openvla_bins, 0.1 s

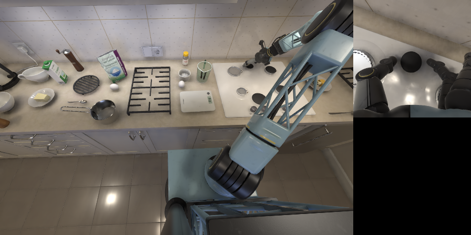R 581 -422 1018, -11 -3 99, 95 -29 10, 77, tips 0 -52 176, 30 124 157, 0 49 178, -30 125 157. Base. Camera 712, 0 -49 -87

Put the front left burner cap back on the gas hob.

128 129 129 128 128 128 92 128 136 126 128 126 130 128 116 126 128 126 130 128 128 128
